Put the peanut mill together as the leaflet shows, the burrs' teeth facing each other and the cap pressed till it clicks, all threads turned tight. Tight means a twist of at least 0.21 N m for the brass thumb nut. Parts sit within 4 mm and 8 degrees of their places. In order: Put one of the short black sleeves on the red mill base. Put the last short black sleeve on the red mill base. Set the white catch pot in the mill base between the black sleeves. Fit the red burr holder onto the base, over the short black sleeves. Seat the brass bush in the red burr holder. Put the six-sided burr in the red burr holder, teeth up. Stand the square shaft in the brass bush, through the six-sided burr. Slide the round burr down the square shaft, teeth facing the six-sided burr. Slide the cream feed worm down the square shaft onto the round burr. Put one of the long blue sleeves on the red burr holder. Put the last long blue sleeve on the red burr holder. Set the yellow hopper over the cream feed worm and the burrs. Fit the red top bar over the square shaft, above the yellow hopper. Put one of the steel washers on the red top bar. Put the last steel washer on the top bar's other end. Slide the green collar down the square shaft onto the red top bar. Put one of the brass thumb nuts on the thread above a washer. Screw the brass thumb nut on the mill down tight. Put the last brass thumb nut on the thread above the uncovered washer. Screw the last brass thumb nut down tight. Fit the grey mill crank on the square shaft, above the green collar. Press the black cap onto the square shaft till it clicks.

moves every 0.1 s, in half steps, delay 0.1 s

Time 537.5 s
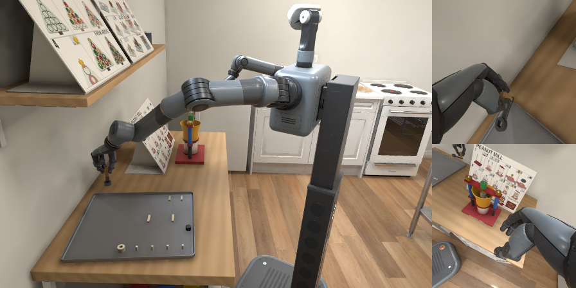C523 R521617678522594473402522497040t517518624i526575625m506575624r485575621e622584688 L397654536499600500592500462011t517470623i524442625m506442624r486457556e489563492

L581464579502506499500
L580464580502508499500
L581464582501508497500
L581462582501506497500
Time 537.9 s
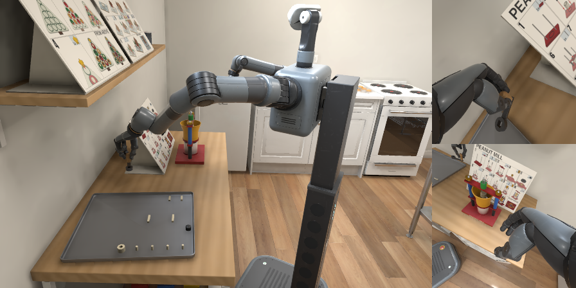C523 R520617678522594473402522497040t517518624i526575625m506575624r485575621e621584688 L415647553500600501590501457011t517470623i524442625m506442624r486457556e493557485

L578462581502506499500
L578464581500506500500e498482508
L579466578499506498500
L578464581501508497500
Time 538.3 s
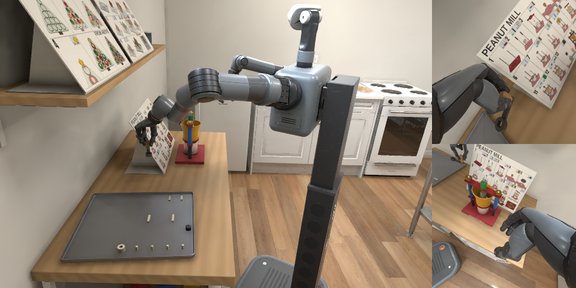C523 R521617678522594473402522497040t517518624i526575625m506575624r485575621e621584688 L432638571500600501588501453011t517470623i524442625m506442624r486457556e494554485

L576462585502508499500
L569458589500508500500
L562458593500508500500e478486551
L553458597500508500500e476482564
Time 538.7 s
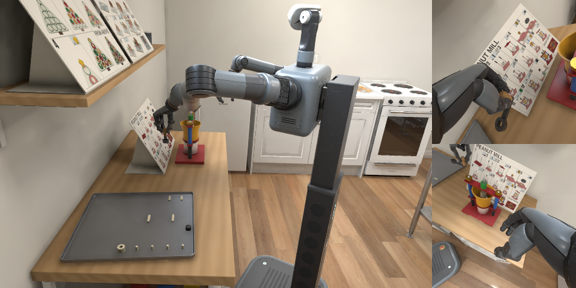C523 R521617678522594473402522497040t517518624i526575625m506575624r485575621e621584688 L448630590500600501586501448011t517470623i524442625m506442624r486457556e491552491

L545454599499508498500
L540452602501508497500
L540454602502508499500
L538454601501508502500e489486582
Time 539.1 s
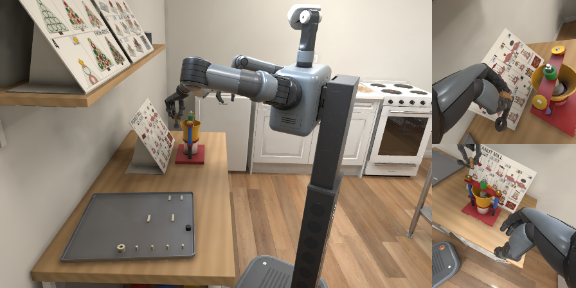C523 R521617678522594473402522497040t517518624i526575625m506575624r485575621e622584688 L458620612501600502582500443011t517470623i524442625m506442624r486457556e486549506

L540452602501508502500e496480589
L538452601500508500500e502480588
L540452602500508500500e507486592
L537464595500508500500e510494585
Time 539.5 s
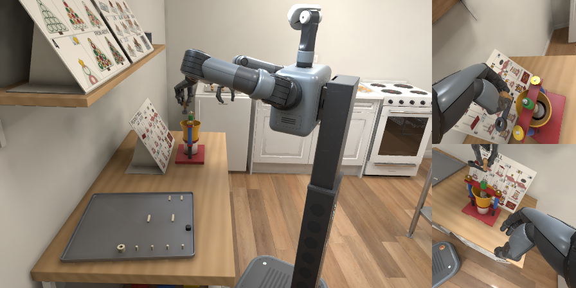C523 R521617678522594473402522497040t517518624i526575625m506575624r485575621e622584688 L467609635501600501579500438011t517470623i524442625m506442624r486457556e485545525

L530486580503506501500e512500573
L520506556503504501500
L510526524
L502530503
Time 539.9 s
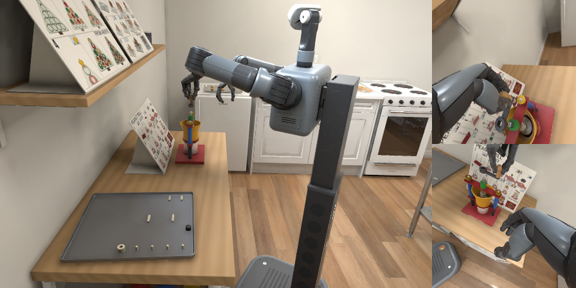C523 R521617679522594473402522497040t517518624i526575625m506575624r485575621e622584688 L473609651501600501576500435011t517470623i524442625m506442624r486457556e487546542

L498518497t501482494m500508497
hold
hold
hold
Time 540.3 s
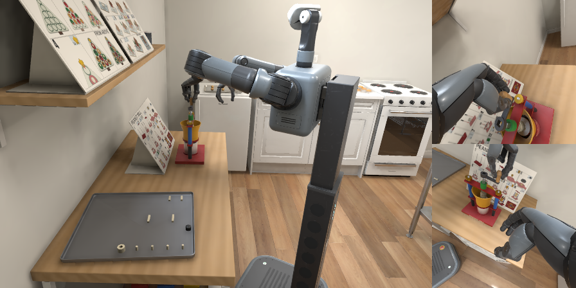C523 R520617678522594473402522497040t517518624i526575625m506575624r485575621e622584688 L472611650501600502576501435011t516470623i524442625m506441625r486457556e487547542

hold
hold
hold
L501500497
hold
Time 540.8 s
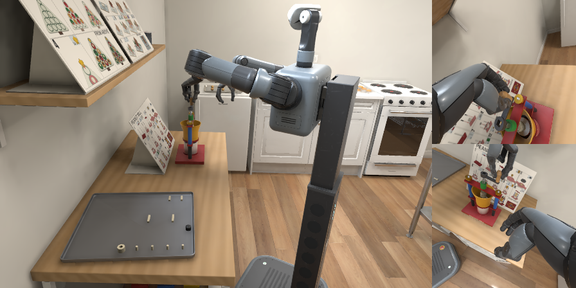C523 R520617678522594473402522497040t517518624i526575625m506575624r485575621e622584688 L472611650501600502576501435011t516470623i524442625m506441625r486457556e487547542

hold
L500500500498500501500
L500504500498496504500
L503508501499494506500
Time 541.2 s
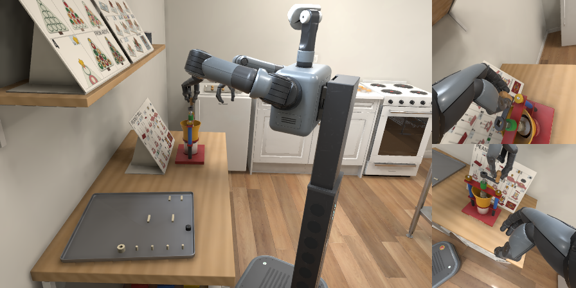C523 R521617678522594473402522497040t517518624i526575625m506575624r485575621e622584688 L472612650500600501577501436011t516470623i524442625m506441625r486457556e487547542

L503508501500494507500
L500506500500496504500
L500504500
L499504498
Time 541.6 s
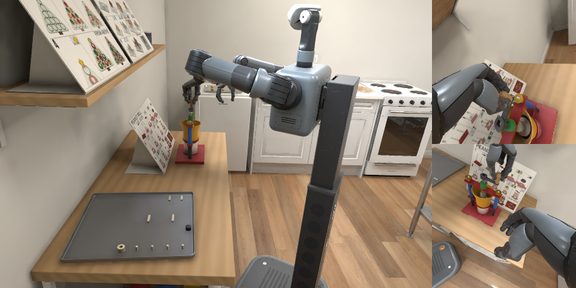C523 R521617678522594473402522497040t517518624i526575625m506575624r485575621e622584688 L473613650496600501579504439011t516470623i524442625m506441625r486457556e487548544

L499506498
L500506500
L502506499
L502506499t503483495i499510496m500510496
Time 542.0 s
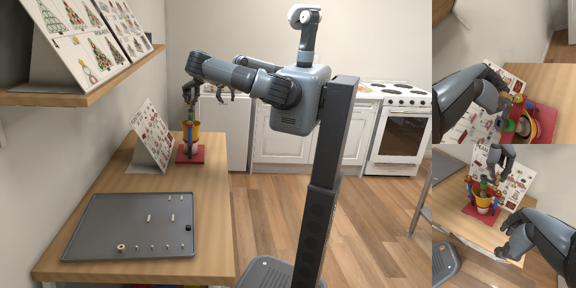C523 R520617678522594473402522497040t517518624i526575625m506575624r485575621e622584688 L472615650496600501579504439011t516470623i524442625m506441625r486457556e487549544

L500506500
L500506500
L500506500
L502508499
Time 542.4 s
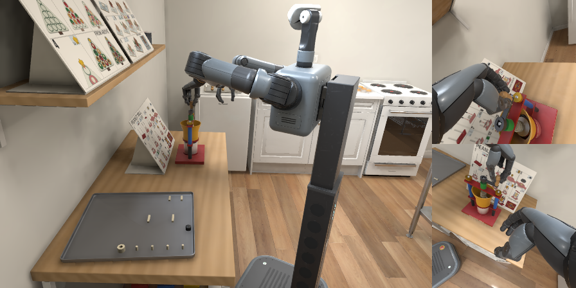C523 R521617678522594473402522497040t517518624i526575625m506575624r485575621e622584688 L473616650496600501579503439011t516470623i524443624m506442625r486457556e487549544

L502508499500502500500
L500508500
L499506498
L499506498500502500500
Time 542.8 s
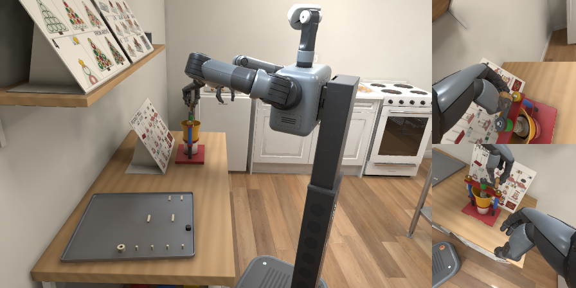C523 R521617678522594473402522497040t517518624i526575625m506575624r485575621e622584688 L473618650496600501578503438011t516470623i524443624m506442625r486457556e487550544

hold
L500502500
hold
hold
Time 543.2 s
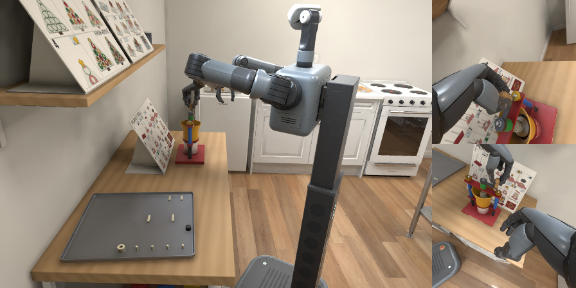C523 R521617678522594473402522497040t517518624i526575625m506575624r485575621e622584688 L472619650496600501578503437011t517470623i524443624m506442625r486457556e487551544

hold
Lt501490497i500505498m500505498
Lt500499500i500501500m500501500
Lt500501500i500499500m500499500
Lt500501500i500499500m500498500
Lt500502500i500498500m500498500
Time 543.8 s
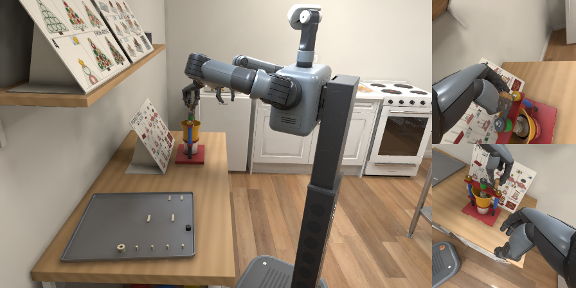C523 R521617678522594473402522497040t517518624i526575625m506575624r485575621e622584688 L472619650497600501578503437015t516472623i525441625m506440625r486457556e487551544

Lt500502500i500497500m500497500
Lt500508500i501488500m500489500r500501503
Lt500509500i501487499m500488499r500501505
Lt500506500i501490499r500500506
Lt501501500i500495500m500496500r500501506
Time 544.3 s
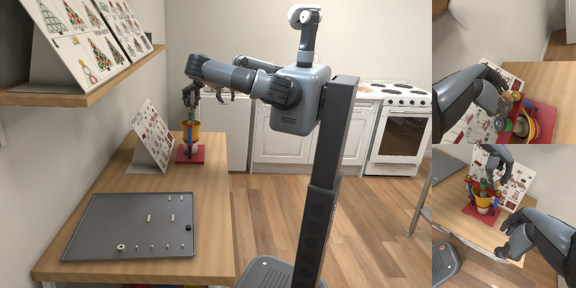C523 R521617678522594473402522497040t517518624i526575625m506575624r485575621e622584688 L473619650497600501578503437031t516478623i525432625m506431625r487458559e487551544

Lr500501505
Lr500501504
L502496499
L502486499
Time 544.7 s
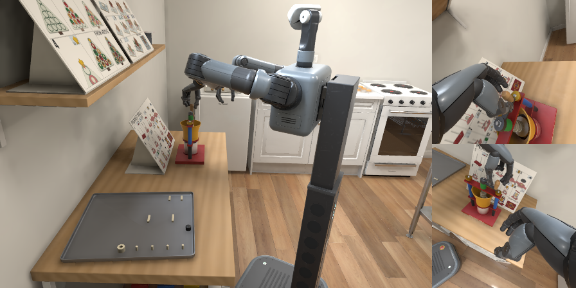C523 R521617678522594473402522497040t517518624i526575625m506575624r485575621e622584688 L472619650497600501578503437036t517480623i526427625m506427625r487459565e487551544

L500472500e503482498
L500462500e505476497
L502466499
hold
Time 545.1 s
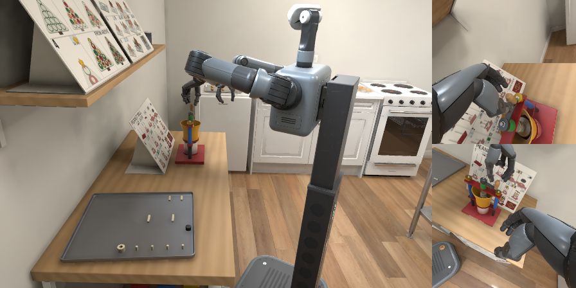C523 R520617678522594473402522497040t517518624i526575625m506575624r485575621e622584688 L473613650497600501578503437036t517480623i526427625m506427625r487459566e487548543

L499496498
hold
hold
Le496516500
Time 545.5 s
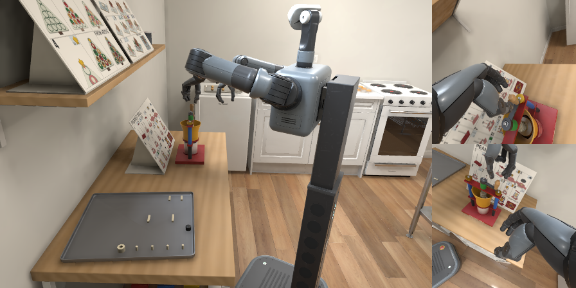C523 R521617678522594473402522497040t517518624i526575625m506575624r485575621e622584688 L473611650497600501578503437036t517480623i526427625m506427625r487459566e487547543

Le487552494
L500500500e484582493
Le490588499
Le497590502
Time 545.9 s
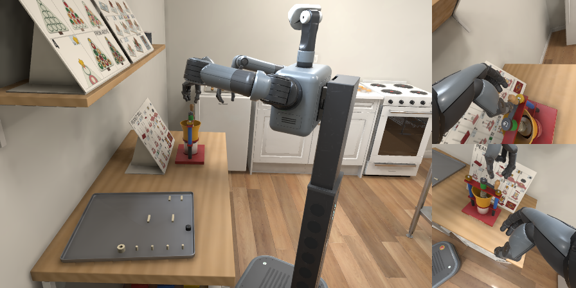C523 R521617678522594473402522497040t517518624i526575625m506575624r485575621e622584688 L473611650497600501578503437036t517480623i526427625m506427625r487459566e485557542

Le504598507
Le512598509
L499502498e520592514
Le527586521
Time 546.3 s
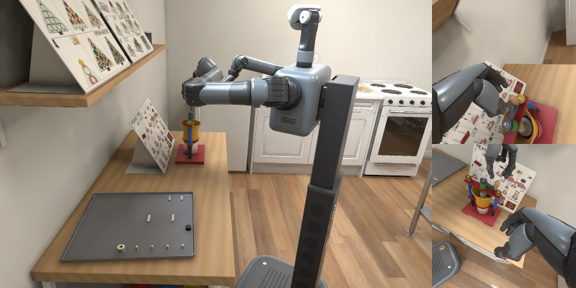C523 R520617678522594473402522497040t517518624i526575625m506575624r485575621e622584688 L473611650497600501578503437036t517480623i526427625m506427625r487459566e486578543

Le535582526
Le542580530
Le550574535
L502502499e548560532
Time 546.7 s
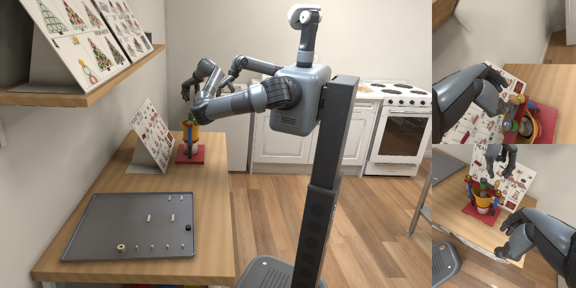C523 R520617678522594473402522497040t517518624i526575625m506575624r485575621e622584688 L472611650497600502578503437036t517480623i526427625m506427625r487459566e493596548

Le528530518
hold
hold
L499498498m500501500
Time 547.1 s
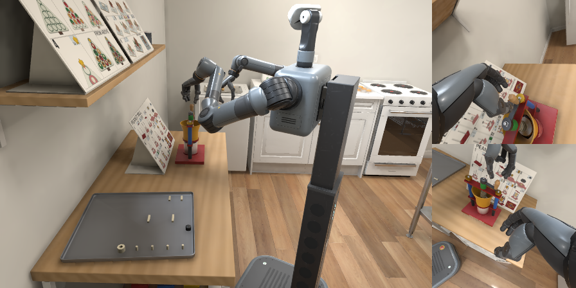C523 R521617678522594473402522497040t517518624i526575625m506575624r485575621e622584688 L473611650497600501578503437036t517480623i526427625m506427625r487459566e500604552

L496490486t500498500i500501500
L493484469500502500500t500492499i500504500m500504499r500500499
L484502435500506500500t500498500i500501500m500501500r500501500
L475524403499510498500t500492499i500504499m500505499r500500499
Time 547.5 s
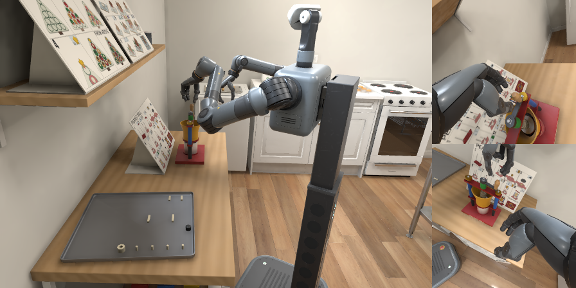C523 R521617679522594473402522497040t517518624i526575625m506575624r485575621e622584688 L472609647497600501577504437033t517477623i526428625m506428625r487459566e499604550

L470534387499510498500t500503501i500499500m500499500r500500501
L469536385499510498500i500500501
L471536388499510498500i500499501
L473534392497510499500
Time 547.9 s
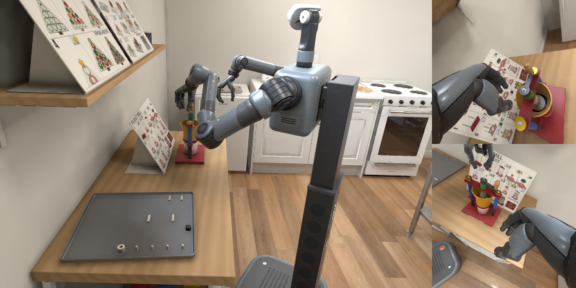C523 R520617678522594473402522497040t517518624i526575625m506575624r485575621e622584688 L465616624497600502572503431030t517476624i526429625m506430624r487460566e499614529

L472534390497510499500
L471536388500510500500
L471536388500510500500
L472534390499510498500
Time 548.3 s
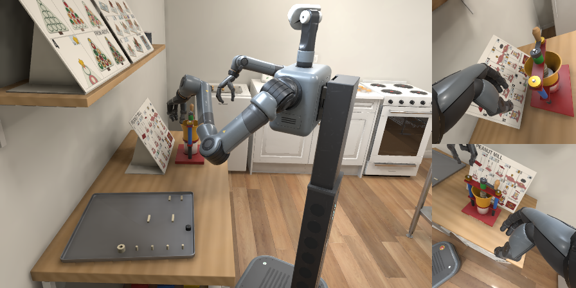C523 R521617679522594473402522497040t517518624i526575625m506575624r485575621e622584688 L459624600497600502567503426032t517478624i526429625m506429624r487459567e505619506

L472534390499510498500
L475536391499510498500
L486538389497510499500
L497538389497510499500
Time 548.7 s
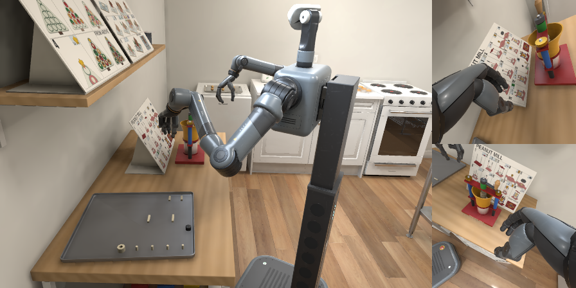C523 R521617678522594473402522497040t517518624i526575625m506575624r485575621e622584688 L453632575498600502561503421032t517478624i526429625m506429624r487459567e515619487

L512540389499510498500
L526540393499510498500
L535540396500510500500
L539540396500510500500
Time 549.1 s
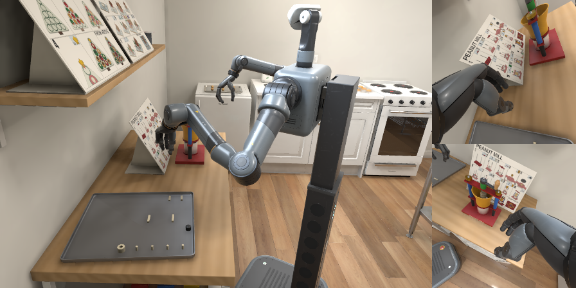C523 R520617678522594473402522497040t517518624i526575625m506575624r485575621e622584688 L455640551499600502554502416032t517478624i526429625m506429624r487459567e531617471

L540542398497510499500
L540542398496510498500
L539542396498510497500
L539542396499510498500
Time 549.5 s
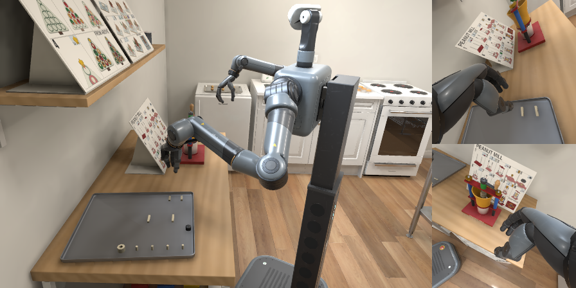C523 R521617678522594473402522497040t517518624i526575625m506575624r485575621e622584688 L464649528499600501547502412032t517478624i526429625m506429624r487459567e551614461

L539542396499510498500
L539542396499510498500
L539542399499510498500
L539542399499508498500
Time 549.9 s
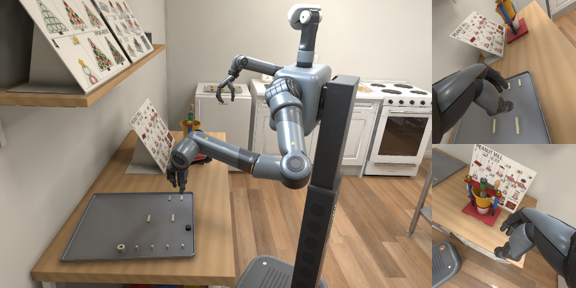C523 R521617678522594473402522497040t517518624i526575625m506575624r485575621e622584688 L473658505499600501541502409032t517478624i526429625m506429624r487459567e566610458

L536538403499508498500
L531534417497508499500
L523532441497506499500
L512530467499504498500
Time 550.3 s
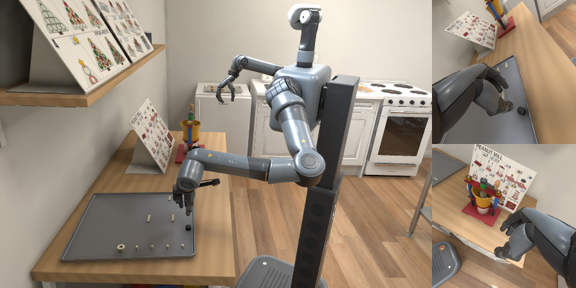C523 R521617678522594473402522497040t517518624i526575625m506575624r485575621e622584688 L481667484499600501535501406032t517478624i526429625m506429624r487459567e574608458

L503518486
L501506497
hold
hold
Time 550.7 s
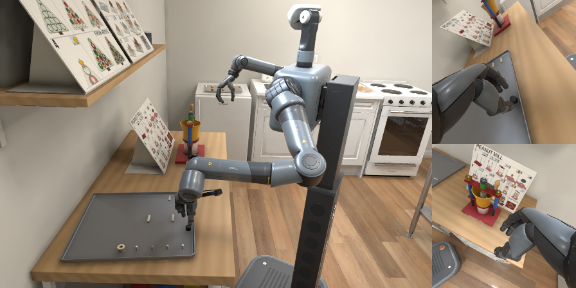C523 R520617678522594473402522497040t517518624i526575625m506575624r485575621e622584688 L483671479500600501533501406032t517478624i526429625m506429624r487459567e574608458

L500512500
L500526500
L500534500
L500532500
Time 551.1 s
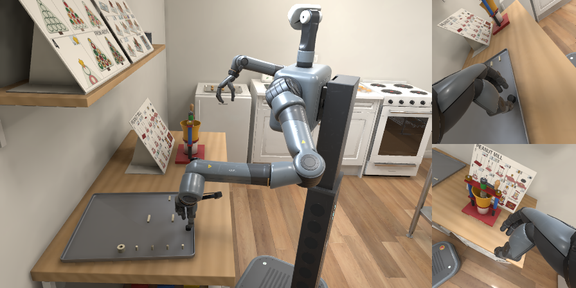C523 R521617678522594473402522497040t517518624i526575625m506575624r485575621e622584688 L483675479500600501533501406032t517478624i526429625m506429624r487459567e574609459

L501526502
L502518499
hold
L500502500
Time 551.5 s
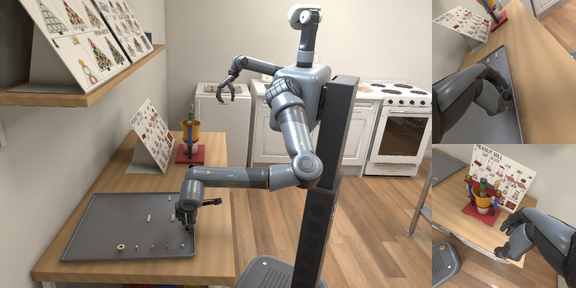C523 R521617678522594473402522497040t517518624i526575625m506575624r485575621e622584688 L483680479500600501533501406032t517478624i526429625m506429624r487459567e573611460

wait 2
Lt500496499i500505499m500502500
Lt500493499i499507499m500505500
Lt500494500
Li500504500m500505500
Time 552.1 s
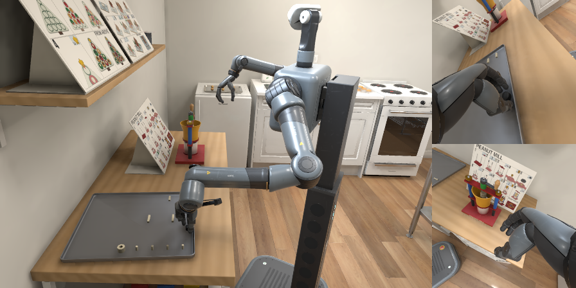C523 R521617678522594473402522497040t517518624i526575625m506575624r485575621e622584688 L483680479500600501533501406027t517475623i525433624m506431624r487459567e573611460

Lt500498500i500504500m500505500
Lt500496500m500505500
Li500504500m500505500
Lt500496500i500504500m500505500
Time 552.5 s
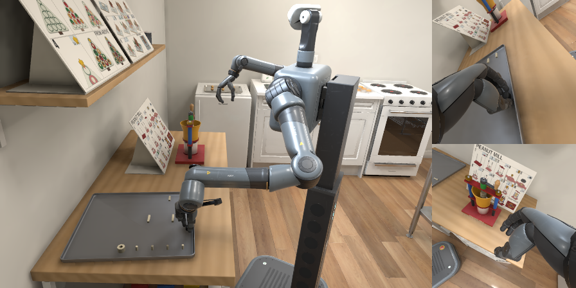C523 R521617678522594473402522497040t517518624i526575625m506575624r485575621e622584688 L483680479500600501533501406017t517471623i525438624m506437624r487459567e573611460

Lt500501500i500499500m500505500
Lt500494498i500502499m500502499
Lt501484495i500506498m500505497r500500497
Lt502479493i499509497m500506496
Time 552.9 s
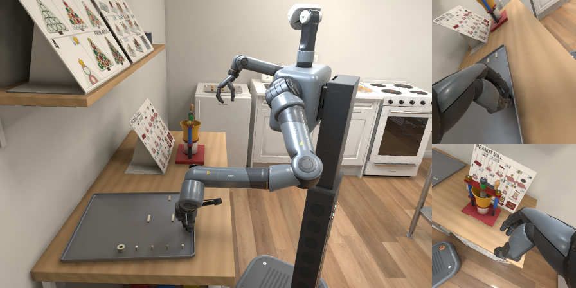C523 R521617678522594473402522497040t517518624i526575625m506575624r485575621e622584688 L483680479500600501533501406014t517470624i525438624m506440625r487459567e573611460

Lt502482494m500507496r500500497
L500492500i499509497m500508496r500500497
L500484500t502484495r500500497
L500476500r500500497
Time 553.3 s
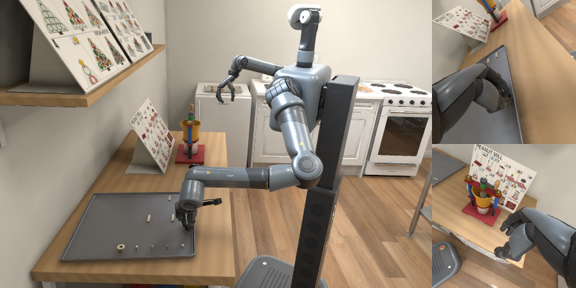C523 R521617678522594473402522497040t517518624i526575625m506575624r485575621e622584688 L483679479500600501533501406011t517467623i525439624m506440624r487459563e573611460

L500470500m500508497r500500497
L500468500
L501474502r500499497
L500484500
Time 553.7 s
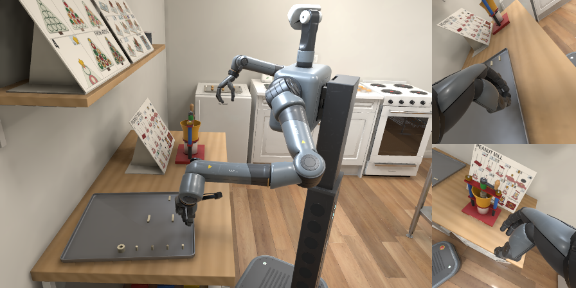C523 R521617678522594473402522497040t517518624i526575625m506575624r485575621e622584688 L483673479500600501533501406011t517467623i525439624m506440624r487459560e574609459

hold
Lr500499499
hold
L499498503
L496484512502498499500
